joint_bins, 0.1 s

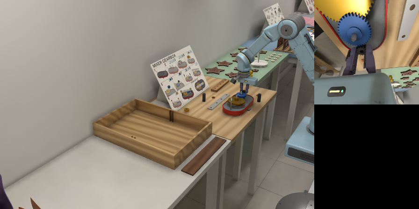R joints -13 29 -22 112 3 49 59, 521 -29 928, 0 0 -100, 100 0 0, 21. Torso joints 489. Base. Camera -121 1568 1702, 56 -70 -46, -79 -61 -4

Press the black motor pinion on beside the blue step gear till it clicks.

128 129 128 128 129 127 128 40 128 128 128 128
